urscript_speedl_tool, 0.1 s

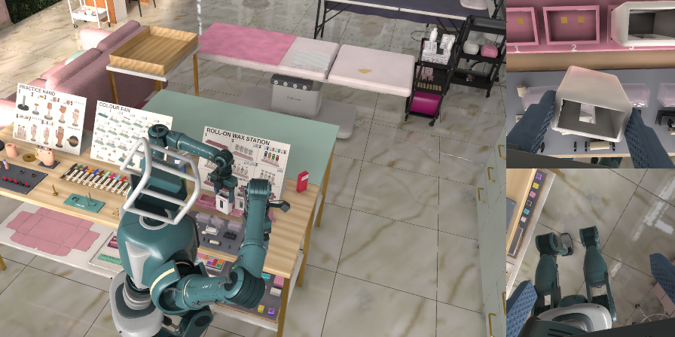R 48 1076 968, 0 100 0, 37 0 -93, 110. L -78 1329 1431, 0 100 0, 84 0 -55, 63. Base. Camera 1466, 2 63 77, 100 -4 0

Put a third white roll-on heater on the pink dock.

speedl(in_tool([0.000, 0.000, 0.000, 0.00, 0.00, 0.00]), a=5) # right
rq_move(0) # right
speedl(in_tool([0.000, 0.000, 0.000, 0.00, 0.00, 0.00]), a=5) # left
rq_move(129) # left
set_base([-0.070, 0.046, 0.32])
